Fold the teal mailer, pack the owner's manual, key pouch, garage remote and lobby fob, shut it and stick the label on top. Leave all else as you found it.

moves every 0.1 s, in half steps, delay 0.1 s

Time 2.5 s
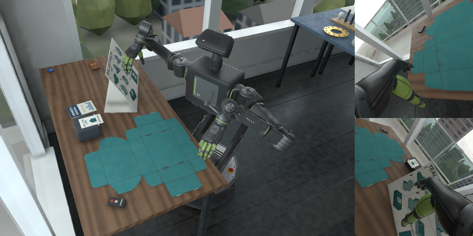C542 R449730611500600501436500423096t515488623i521606624m504606625r487607622l472604602e465730688 L545754483499600500564500577096t515512623i521394624m504394625r487393622l472396602e629738483

hold
R500496497 L500496500
R500488497e500490500 L500488500e500490500
R500476500e502476503 L500478497e500478500
R500466500e502466503 L500468497e503466500
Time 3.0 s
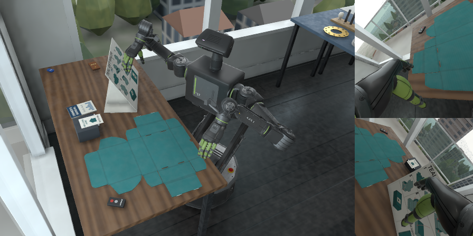C542 R449729611500600501436500423096t515488623i521606624m504606625r487607622l472604602e465730688 L545753483499600500564500577096t515512623i521394624m504394625r487393622l472396602e628738483

R500458497e502456503 L499458498e501456502
R500450497e499452498 L500450500e500452500
R500442500e487456489 L502444499e496452498
R500446500e487460489 L502448499e496456498
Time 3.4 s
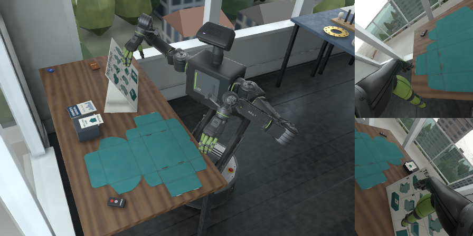C542 R449719611500600501436500423096t515488623i521606624m504606625r487607622l472604602e465721688 L545743483499600500564500577096t515512623i521394624m504394625r487393622l472396602e628729483

R500456497e495460496 L499456498e499458498
R500458497e499458498 L499458498e500458500
R502456499e500458500 L500458500e500458500
R500460500e501460502 L502460499e500462500
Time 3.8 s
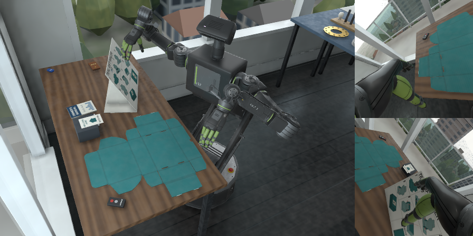C542 R449709611500600501436500423096t515488623i521606624m504606625r487607622l472604602e463712686 L545733483499600500564500577096t515512623i521394624m504394625r487393622l472396602e628719482

R500460500e502458503 L502460499e500460500
R500452500e500454500 L500454500e500454500
R502452499e500452500 L500452500e500452500
R502452499e500454500 L500452500e500452500
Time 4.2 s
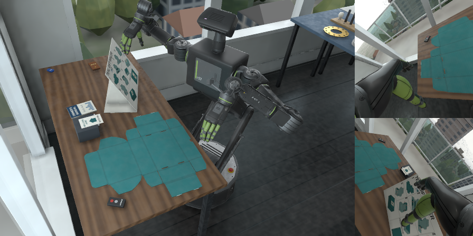C542 R449699611500600501436500423096t515488623i521606624m504606625r487607622l472604602e463703686 L545724483499600500564500577096t515512623i521394624m504394625r487393622l472396602e628710482

R502456499e500456500 L502456499e500456500
R500456500e501456502 L502456499e500456500
R500454500e501454502 L502454499e500454500
R502452499e501452502 L500452500e500454500
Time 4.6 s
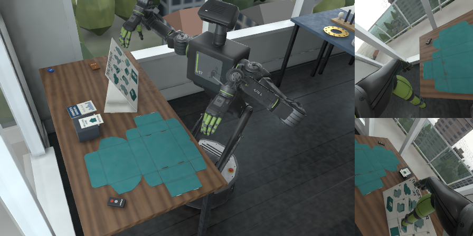C542 R449690611500600501436500423096t515488623i521606624m504606625r487607622l472604602e463693686 L545714483499600500564500577096t515512623i521394624m504394625r487393622l472396602e628701482

R502452499e501452502 L500454500e500454500
R502458499e509452509 L502460499e503456500
R500470500e517456513 L502470499e507462502
R503480500e511472509 L503480500e504474502
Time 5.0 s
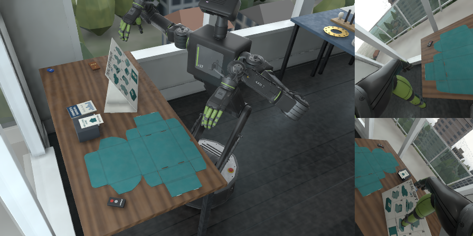C542 R449681611500600501436500423096t515488623i521606624m504606625r487607622l472604602e464683687 L545705483499600500564500577096t515512623i521394624m504394625r487393622l472396602e628691483

R503490500e502492503 L503490500
hold
hold
B500503497
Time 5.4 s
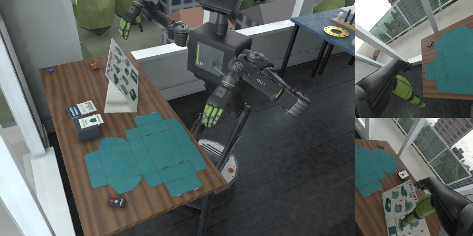C542 R449680611500600501436500423096t515488623i521606624m504606625r487607622l472604602e465680688 L545704483499600500564500577096t515512623i521394624m504394625r487393622l472396602e629687483

B498511487
B497524474
B496536460
B495546449
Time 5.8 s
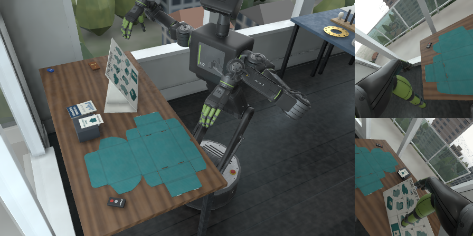C542 R454680615500600500432500426096t515488623i521606624m504606625r487607622l472604602e473680689 L543703481500600500568500573096t515512623i521394624m504394625r487393622l472396602e629687478

B494554441
B494559436
B494562433
B495560434
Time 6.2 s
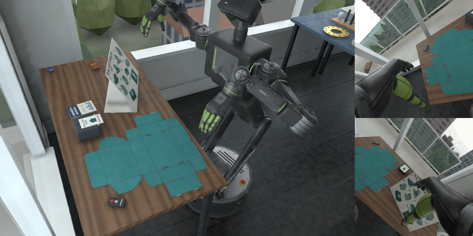C542 R480679619500600501420500439096t515488623i521606624m504606625r487607622l472604602e507680690 L544704472499600500580500560096t515512623i521394624m504394625r487393622l472396602e626688456

B495556438
B495549445
B495541454
B497530467
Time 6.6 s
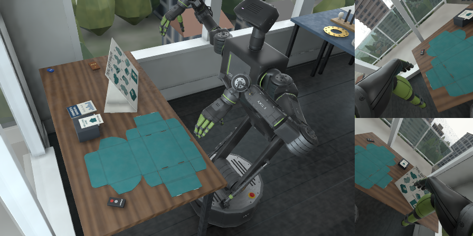C542 R503679619500600501411500455096t515488623i521606624m504606625r487607622l472604602e545680685 L540704463499600501589500545096t515512623i521394624m504394625r487393622l472396602e617687433

B498518481
hold
hold
hold
